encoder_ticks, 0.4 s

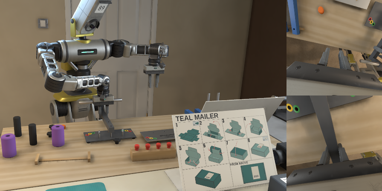R joints 71 11 -101 114 66 -85 121, 271 23 53, 1 1 -100, -26 -97 -1, 26. L joints 74 77 -66 126 92 -99 34, 339 308 216, 0 1 -100, -26 -97 -1, 30. Torso joints 420. Base. Camera 1766 -696 670, -80 53 -28, 54 84 4
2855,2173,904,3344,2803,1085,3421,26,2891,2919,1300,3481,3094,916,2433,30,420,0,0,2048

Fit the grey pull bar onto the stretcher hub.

2850,2174,895,3336,2795,1094,3420,0,2892,2920,1301,3481,3095,916,2433,30,419,0,0,2048
